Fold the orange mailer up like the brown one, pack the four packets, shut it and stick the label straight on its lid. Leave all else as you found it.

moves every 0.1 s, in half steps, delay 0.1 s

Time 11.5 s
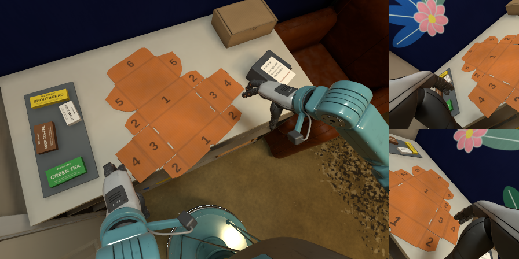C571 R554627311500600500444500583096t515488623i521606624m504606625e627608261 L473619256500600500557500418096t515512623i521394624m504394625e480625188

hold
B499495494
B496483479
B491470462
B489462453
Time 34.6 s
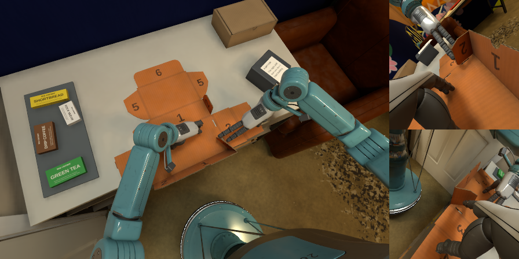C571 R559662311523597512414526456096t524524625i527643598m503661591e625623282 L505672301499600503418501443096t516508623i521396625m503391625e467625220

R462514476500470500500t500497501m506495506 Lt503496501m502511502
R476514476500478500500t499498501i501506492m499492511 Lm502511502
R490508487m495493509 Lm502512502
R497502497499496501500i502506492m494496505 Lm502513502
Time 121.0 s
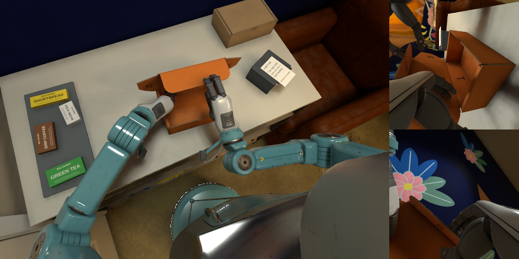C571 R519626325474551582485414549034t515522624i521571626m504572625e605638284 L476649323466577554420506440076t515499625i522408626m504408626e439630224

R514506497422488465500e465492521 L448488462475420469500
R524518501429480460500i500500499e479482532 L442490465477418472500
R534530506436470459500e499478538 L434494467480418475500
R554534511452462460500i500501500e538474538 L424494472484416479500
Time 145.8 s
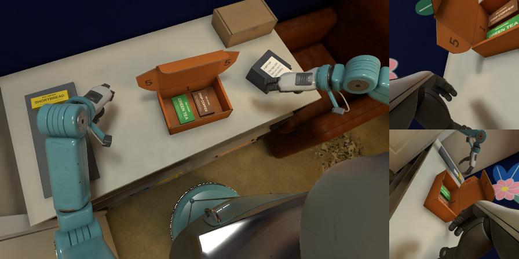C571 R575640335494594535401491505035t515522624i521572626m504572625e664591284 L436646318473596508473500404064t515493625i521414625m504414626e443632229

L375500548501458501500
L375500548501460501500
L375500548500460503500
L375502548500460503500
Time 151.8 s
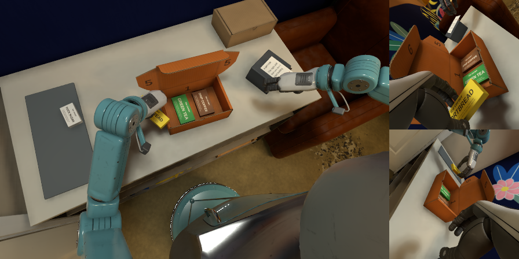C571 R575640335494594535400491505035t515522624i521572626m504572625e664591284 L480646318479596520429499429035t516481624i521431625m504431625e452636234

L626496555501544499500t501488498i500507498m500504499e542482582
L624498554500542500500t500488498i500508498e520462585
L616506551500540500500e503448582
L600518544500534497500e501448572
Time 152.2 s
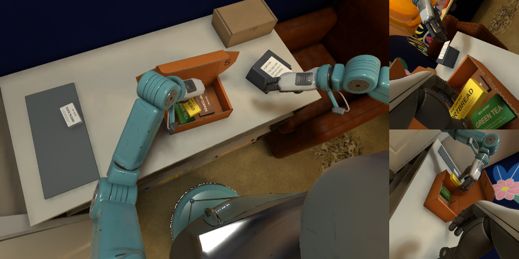C571 R575640335494594535401491505035t515522624i521572626m504572625e664591284 L507645330485595526411499455035t516481624i521431625m504431625e460631251

L568544531500520497500e503470540
L534566517500508497500e507498507
L513574507
L504570501
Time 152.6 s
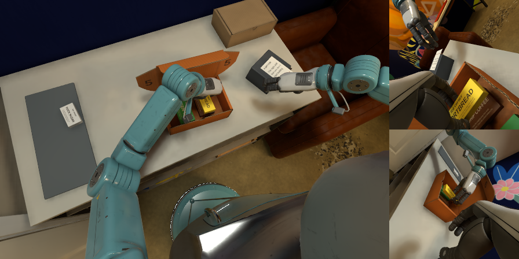C571 R575640335494594535401491505035t515522624i521572626m504572625e664591284 L520658336490596527406500467035t516481624i521431625m504431625e462626260

L500554500t500490499i499507499m500503499
L499538499t500492499i499505499
L497520500
hold
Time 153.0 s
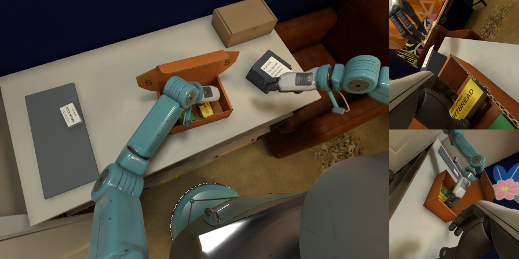C571 R575640335494594535401491505035t515522624i521572626m504572625e664591284 L520666336490596527406500467035t516481625i521431625m504431625e463628258

L500500500
hold
hold
Le516510493
Le531520486
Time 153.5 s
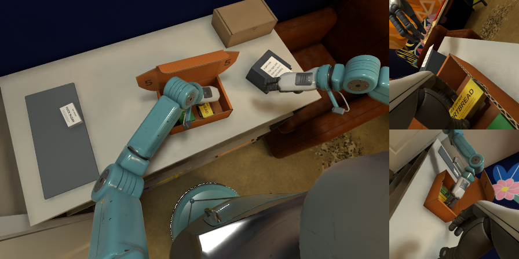C571 R575640335494594535401491505035t515522624i521572626m504572625e664591284 L520666336490596527406500467035t516481624i521431625m504431625e464629257

Le540524483
Le530518487
hold
hold
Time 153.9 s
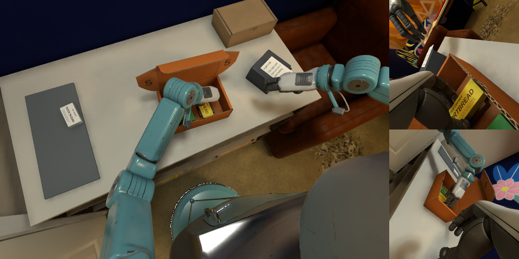C571 R575640335494594535401491505035t515522624i521572626m504572625e664591284 L520666336491596527406500467035t516481624i521431625m504431625e470632255

Lt500493499i500504499m500502499
Lt500497500i500502500m500501500
Lt500501500i500499500m500499500
Lt500501500i500499500m500499500
Lt500502500i500498500m500498500
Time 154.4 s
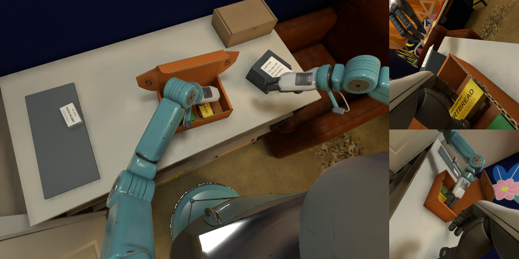C571 R575640335494594535401491505035t515522624i521572626m504572625e664591284 L520666336490596527406500467038t516483625i521429626m504430625e470632255

Lt500502500i500498500m500498500
Lt500505500i500494500m500494500
Lt500509500i500488500m500488500
Lt500509500i500487500m500487500
Lt500505500
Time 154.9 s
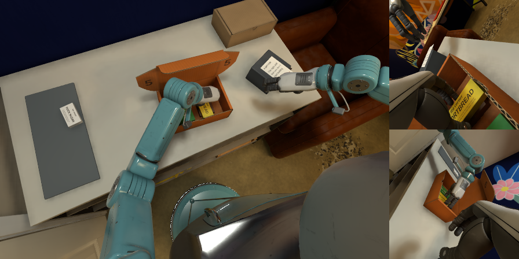C571 R575640335494594535401491505035t515522624i521572626m504572625e664591284 L520666336490596527406500467050t515488625i521423626m504423625e470632255

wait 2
Lt500499500
hold
L500496500
L500462500e479482516
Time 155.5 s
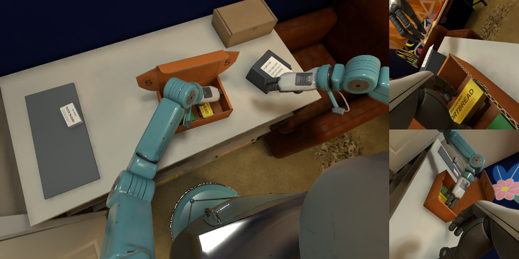C571 R575640335494594535401491505035t515522624i521572626m504572625e664591284 L520666336490596527406500467063t515492625i521414626m504414625e470632255

L500424497e455464531
L486414489500496500500e445462527
L466428480500490500500e448474507
L431452467500478500500
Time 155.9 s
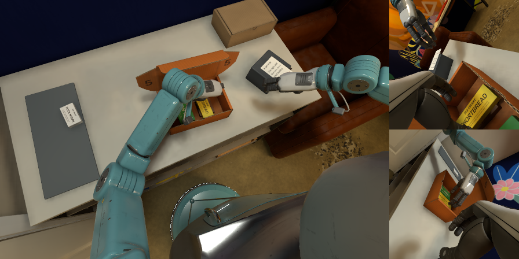C571 R575640335494594535401491505035t515522624i521572626m504572625e664591284 L519654335490596528406500466063t515492625i521414626m504414625e462627259

R500500500 L398478455500466500500
L381494446499460499500
L376496446500458500500
L376496446499458501500
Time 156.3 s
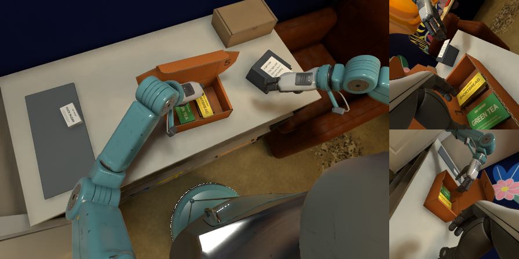C571 R575640335493594535401491505035t515522624i521572626m504572625e664591284 L499647325485596525416500446063t515492625i521414626m504414625e449627248

L376496446499460501500
L374496456500468500500
L373498469500476500500
L371498484
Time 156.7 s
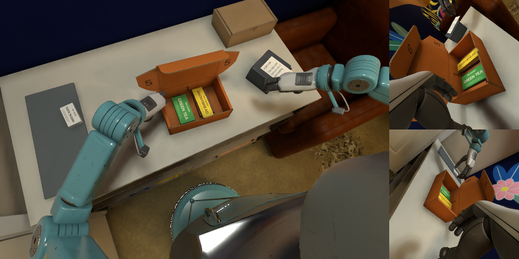C571 R575640335493594535401491505035t515522624i521572626m504572625e664591284 L473646314478596520434501425063t515492625i521414626m504414625e435625229

L368500498499502501500e455456458
L367500514499514501500e463458480
L366500524500524500500e472462503
L366500530500528500500
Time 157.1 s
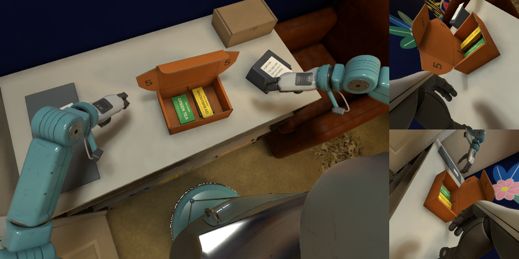C571 R575640335494594535401491505035t515522624i521572626m504572625e664591284 L445646313478596519435500424063t515492625i521414626m504414625e425616219

L366500532501530501500
L373502531500528503500
L381504528499526501500
L408522521500520500500
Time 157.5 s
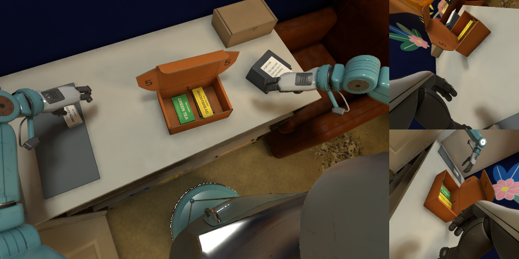C571 R575640335494594535401491505035t515522624i521572626m504572625e664591284 L417646319483596523420500439063t515492625i521414626m504414625e422609229

L445550513501514501500
L473552504
L490528501
hold
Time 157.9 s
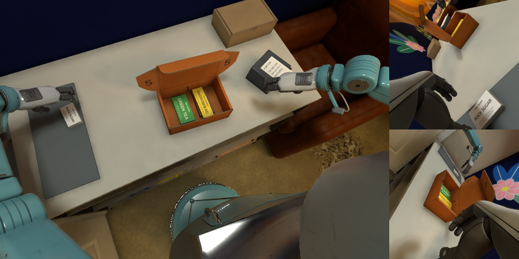C571 R575640335494594535401491505035t515522624i521572626m504572625e664591284 L403654322486596526414501449063t515492625i521414626m504414625e424606241

L500502500499500501500
hold
hold
L503512494
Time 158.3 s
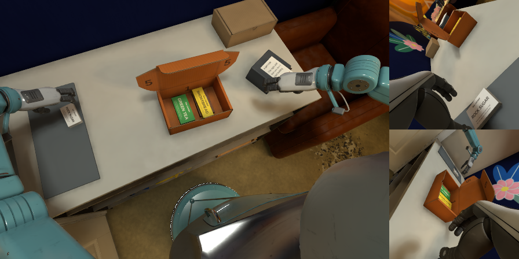C571 R575640335494594535401491505035t515522624i521572626m504572625e664591284 L403654322485596525414500449063t515492625i521414626m504414625e424606241

L506534489
L506548486
L506550489
L504548493
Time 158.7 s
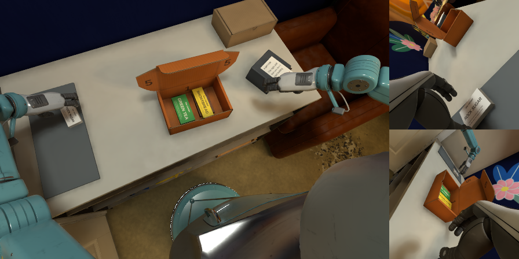C571 R575640335494594535401491505035t515522624i521572626m504572625e664591284 L404660320485596525414500449063t515492625i521414626m504414625e425608239

L503544497
L500532497
hold
L500502500
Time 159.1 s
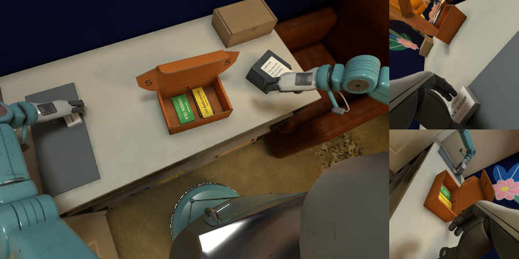C571 R575640335494594535401491505035t515522624i521572626m504572625e664591284 L404669319485596525414500449063t515492625i521414626m504414625e427611240

hold
Lt500501500
Lt500496500i500504500m500505500
hold
Li500504500m500505500
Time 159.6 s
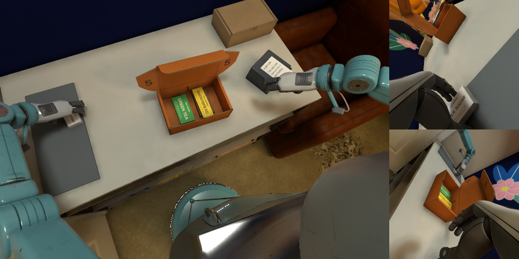C571 R575640335494594535401491505035t515522624i521572626m504572625e664591284 L404669319485596525414500449057t515490625i521417626m504418625e427611240

Lt500496500i500504500m500505500
Lt500496500i500504500m500505500
Li500505500m500505500
Lt500496500i500501500m500505500
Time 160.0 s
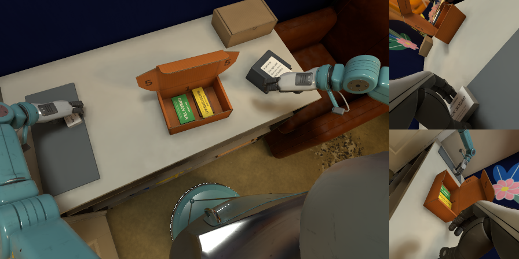C571 R575640335494594535401491505035t515522624i521572626m504572625e664591284 L404669320485596525414500449049t516485625i521420626m504423625e427611240

Lt500496500m500505500
Lt500496500m500505500
Lt500499500i500501500m500501500
Lt500495499i500505499m500501499
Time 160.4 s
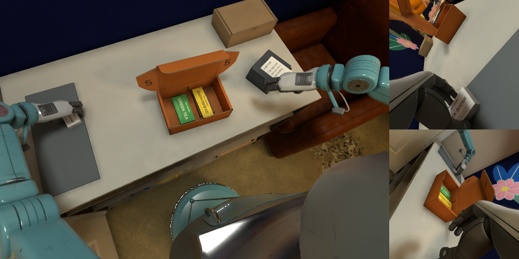C571 R575640335494594535401491505035t515522624i521572626m504572625e664591284 L404669319485596525414500449045t516483625i521420626m504427626e427611240

Lt500490498i500508499m500502499
Lt500488498i500509499m500504499
Lt500491499i500509499m500505499
Lt499491499i500509499m500508498
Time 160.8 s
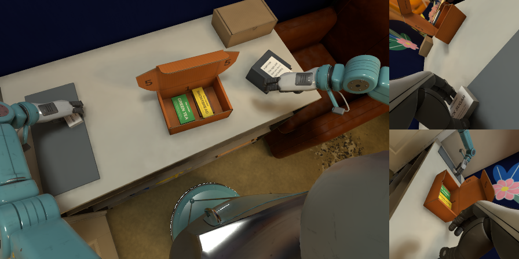C571 R575640335494594535401491505035t515522624i521572626m504572625e664591284 L404669320485596525414500449041t516479624i521422625m504425626e427611240

hold
Li500507499
Lm501507498
hold
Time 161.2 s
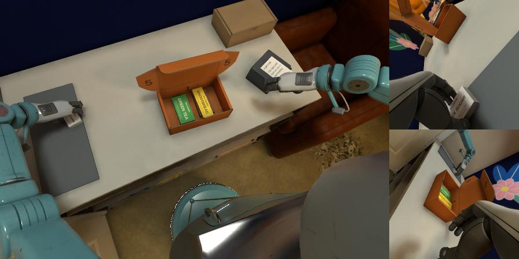C571 R575640335494594535401491505035t515522624i521572626m504572625e664591284 L404669319485596525414500449040t516480624i521424625m504426625e427611240

hold
hold
L500458500
L503416500500498500500
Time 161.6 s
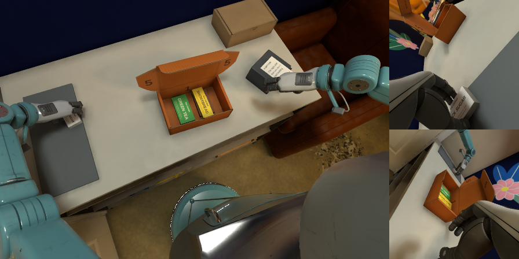C571 R575640335494594535401491505035t515522624i521572626m504572625e664591284 L404669319485596525414500449040t516481624i521425625m504426625e427611240

L510402499
L524414496500496500500
L554438492500488500500
L589464485500478500500
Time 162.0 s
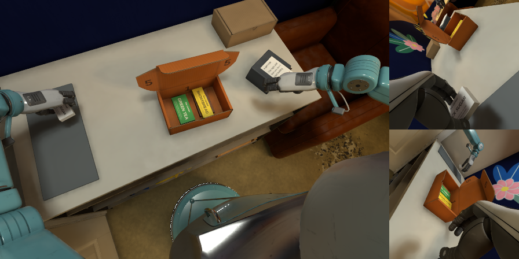C571 R575640335494594535401491505035t515522624i521572626m504572625e664591284 L408650319483596524416499446040t516481625i521425625m504426625e423608234

L619484480501474499500
L636492478501472499500
L641496478500470497500
L641496480500472497500
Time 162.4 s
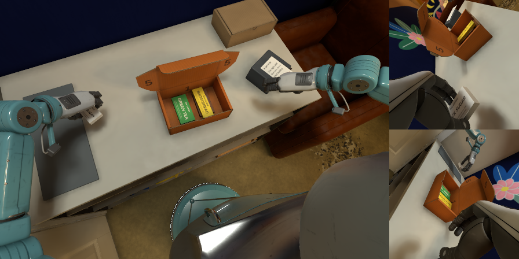C571 R575640335494594535401491505035t515522624i521572626m504572625e664591284 L436646314478595520430499428040t516481625i521425625m504426625e423613220

L639496489500480497500
L637498499500492497500
L633498514500512497500
L630496528501528499500
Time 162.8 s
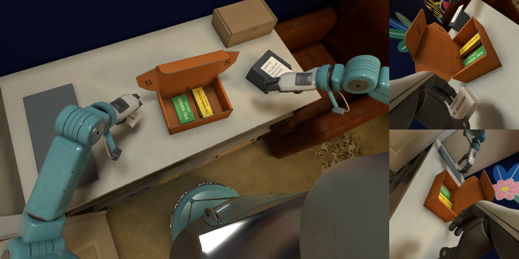C571 R575640335494594535400491505035t515522624i521572626m504572625e664592284 L465646314478596519434500425040t516481625i521425625m504426625e431622227

L626496544501544499500
L623498552500556500500
L614504555500558500500
L602514548500550500500
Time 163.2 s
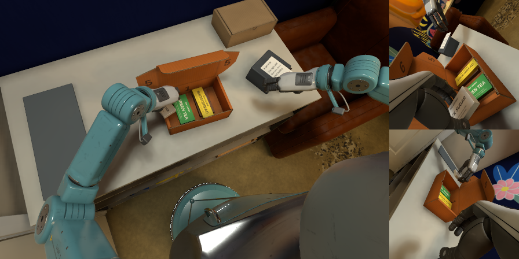C571 R575640335494594535400491505035t515522624i521572626m504572625e664592284 L491646325486596526412499453040t516481625i521425625m504426625e441623246

L569540533500532497500
L537564517500514497500
L513574507501504499500
L503570503
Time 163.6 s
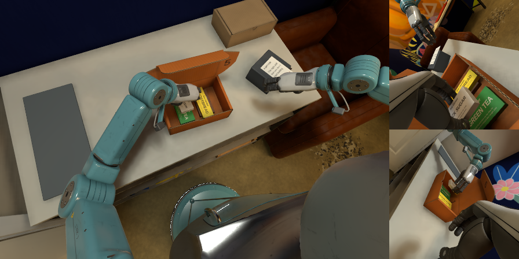C571 R575640335494594535401491505035t515522624i521572626m504572625e664592284 L502656330491596527406500467040t516481625i521425625m504426625e448624252

L500556500
L500538500
L500520500
L500506500
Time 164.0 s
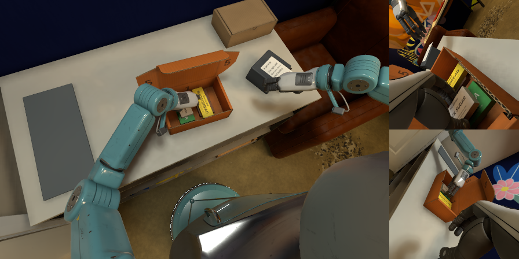C571 R575640335494594535401491505035t515522624i521572626m504572625e664591284 L502666330491596528406500467040t516481625i521425625m504426625e450628249

hold
hold
Lt500495499i500502500m500503499
Lt501500500i500501500m500501500
Lt500501500i500499500m500499500
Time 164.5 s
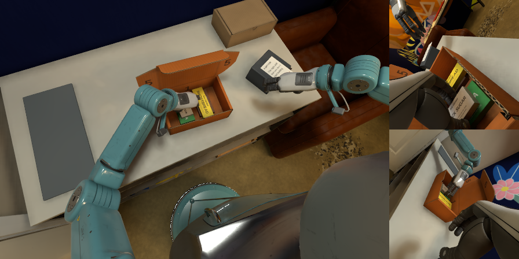C571 R575640335494594535401491505035t515522624i521572626m504572625e664591284 L502666330491596528406500467041t516482625i521425625m504426625e450628249

Lt500501500i500498500m500498500
Lt499501500i500497500m500497500
Lt500502500i500497500m500497500
Lt499505500i500496500m500496500
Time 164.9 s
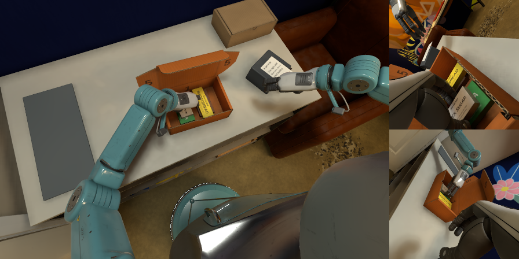C571 R575640335494594535401491505035t515522624i521572626m504572625e664591284 L502666330491596528406500467046t516483625i521422625m504423625e450628249

Lt500504500i500498500
hold
hold
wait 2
L501482499
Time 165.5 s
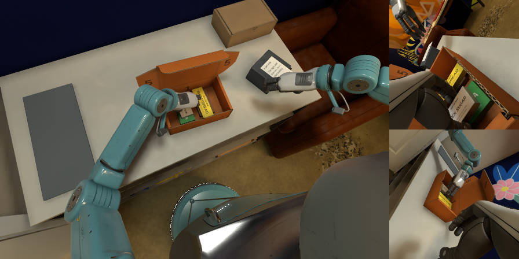C571 R575640335494594535401491505035t515522624i521572626m504572625e664591284 L502666330491596528406500467052t516487625i521420625m504420625e450628249

L500448497
L500422497
L501414496
L501432499
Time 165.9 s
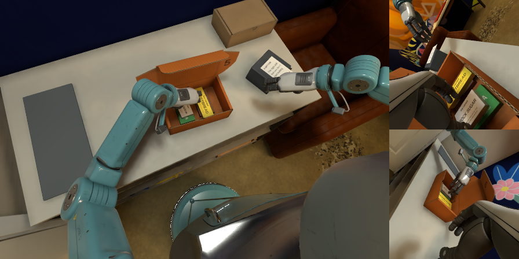C571 R575640335494594535401491505035t515522624i521572626m504572625e664591284 L502655329491595528406500467052t516487625i521420625m504420625e448624252

L500468500
L500494500
hold
hold
R487494524510472504500t500499500i500501500m500501500 L463490480507508493500t500494500i500505500m500505500e472504463
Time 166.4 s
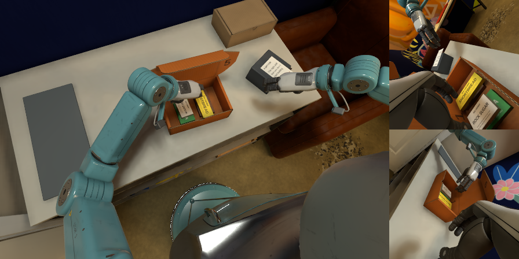C571 R575640335494594535401491505035t515522624i521572626m504572625e664591284 L502648329491596528406500467052t516487625i521420625m504420625e447623253

R473488549520442509500 L424482460514518483500e439500428
R462482564528426511500 L400478453518524479500i500505500m500505500e427492412
R459482569531420511500 L397476456518528479500t499499500i500501500m500501500e434484416
R460480573531416511500 L402472470524534484500t500496499i500503500m500501500
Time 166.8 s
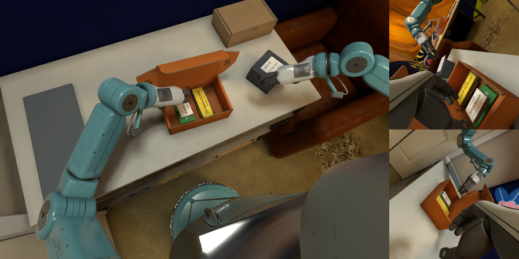C571 R570638344476588540405488471036t515521624i521572626m504573625e658598289 L490645323503593536403512478043t516482625i521424625m504425625e437623241

R459480572531416511500 L407470489528540492500t500497500m500503500
R460482571531420511500 L414470510530546501500m500502500
R462484569528424511500 L425470527533548507500t500501500m500501500
R470488555523440509500 L432468540537552511500t499500500m500501500
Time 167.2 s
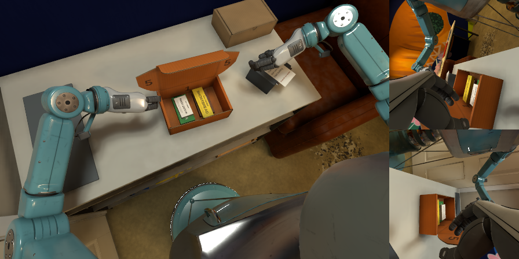C571 R560633359445576534441493420036t515521624i521572626m504573625e636606306 L470638320521584550402519509037t516479624i521427625m504427625e429618234

R484494527513470504500 L431468549541558516500
L443470545535550516500t500499500
R504502501 L473482524518526510500
L493496507506506506500
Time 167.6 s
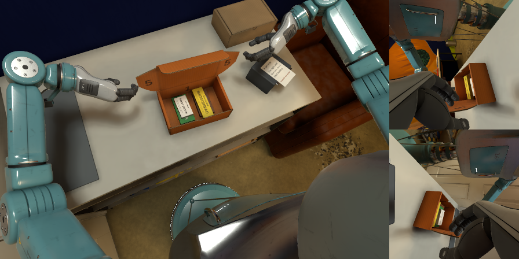C571 R555631365433570524465499406036t515521624i521572626m504573625e622602315 L457631329536571560413503549037t515479624i521427625m504428625e430610248

hold
hold
hold
hold
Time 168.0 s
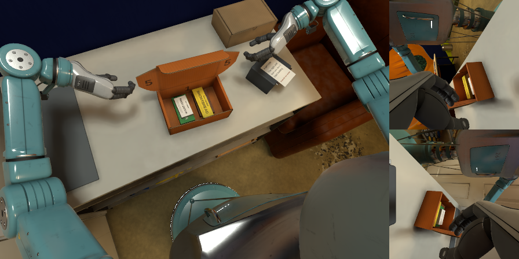C571 R555631365433570525465499406036t515521624i521572626m504573625e622602315 L456630330536571561414500551036t515479624i521427625m504428625e430609249

R501502501 L499502501
L500502503
L501502501
hold
hold
